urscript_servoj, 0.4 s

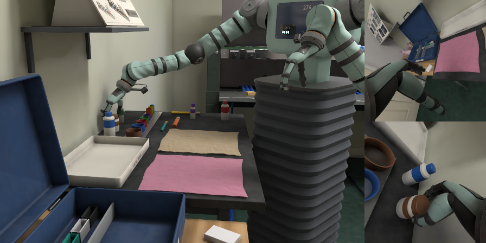R joints 36 39 -11 43 61 -49 -21, 584 -489 63, 6 -25 -97, 97 24 0, 46, tips 13 10 105, 18 69 105, 4 68 105. L joints 20 26 -12 137 80 -149 94, 383 203 258, 0 0 -100, -100 0 0, 81, tips 13 10 103, 18 -89 104, 3 -90 105. Torso joints 400. Base. Camera 1230 736 413, -62 -74 -26, -77 64 0
servoj([0.6241, 0.6847, -0.1983, 0.7573, 1.0690, -0.8518, -0.3633]) # right
rq_move(110) # right
set_thumb([0.013, 0.010, 0.105]) # right
set_index([0.018, 0.069, 0.105]) # right
set_middle([0.004, 0.068, 0.105]) # right
servoj([0.3568, 0.4536, -0.2087, 2.3985, 1.3912, -2.5922, 1.6371]) # left
rq_move(0) # left
set_thumb([0.013, 0.010, 0.103]) # left
set_index([0.018, -0.089, 0.104]) # left
set_middle([0.003, -0.090, 0.105]) # left
set_torso([0.400])
set_base([0.000, 0.000, 0.0000])

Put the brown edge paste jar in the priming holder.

rq_move(171) # right
set_thumb([0.014, 0.030, 0.101]) # right
set_index([0.018, 0.056, 0.103]) # right
set_middle([0.004, 0.060, 0.103]) # right
set_base([0.000, 0.000, 0.0003])
